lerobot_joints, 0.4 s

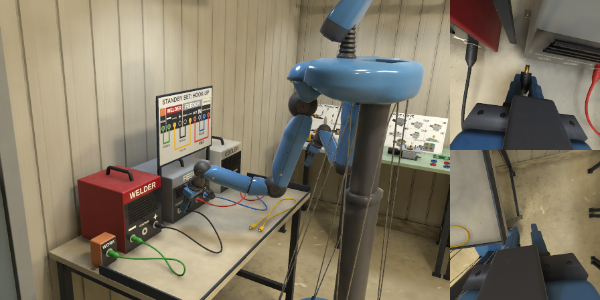R joints 39 -2 118 17 -103 -48, 408 -398 982, 33 9 -94, 26 -97 0, 26. L joints 35 8 98 8 -83 -20, 497 469 939, 39 10 -91, 25 -97 0, 20. Torso joints 785. Base. Camera -763 1524 1713, 66 -69 -29, -71 -70 3
{"right_j1.pos": 38.7, "right_j2.pos": -2.2, "right_j3.pos": 118.4, "right_j4.pos": 16.6, "right_j5.pos": -103.3, "right_j6.pos": -48.1, "right_grip.pos": 28, "left_j1.pos": 35.0, "left_j2.pos": 7.7, "left_j3.pos": 97.8, "left_j4.pos": 8.3, "left_j5.pos": -82.8, "left_j6.pos": -20.1, "left_grip.pos": 22, "t1.pos": 784.6, "forward.pos": 0.0, "left.pos": 0.0, "turn_left.pos": 0.0}

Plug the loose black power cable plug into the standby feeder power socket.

{"right_j1.pos": 38.7, "right_j2.pos": -2.2, "right_j3.pos": 118.3, "right_j4.pos": 16.6, "right_j5.pos": -103.3, "right_j6.pos": -48.1, "right_grip.pos": 28, "left_j1.pos": 29.7, "left_j2.pos": 6.8, "left_j3.pos": 95.4, "left_j4.pos": 6.2, "left_j5.pos": -78.9, "left_j6.pos": -15.4, "left_grip.pos": 0, "t1.pos": 784.6, "forward.pos": 0.2, "left.pos": 0.0, "turn_left.pos": 0.0}
